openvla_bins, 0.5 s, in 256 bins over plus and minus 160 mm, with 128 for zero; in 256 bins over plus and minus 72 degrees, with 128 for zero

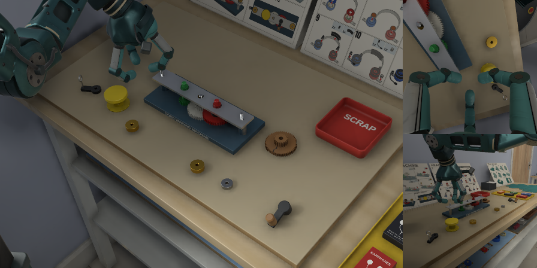R -124 -130 1237, 9 70 71, -99 -2 15, 34, tips 0 -25 137, 22 12 136, -22 13 136. Base. Camera 894, -9 -68 -72

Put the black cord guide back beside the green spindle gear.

55 128 168 129 124 122 55 128 132 126 128 129 128 128 129 128 128 128 128
